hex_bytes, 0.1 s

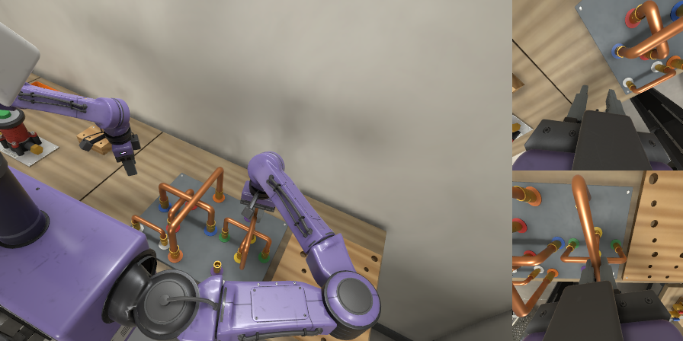R 93 700 469, 0 100 0, 97 0 -22, 13. L -304 697 617, 6 100 2, 36 0 -93, 36. Base. Camera 1741, 10 73 68, 99 -14 0

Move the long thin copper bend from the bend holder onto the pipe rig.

7E077C7F88028008B3FFF78572881B7EF7DD7F69E3800800800
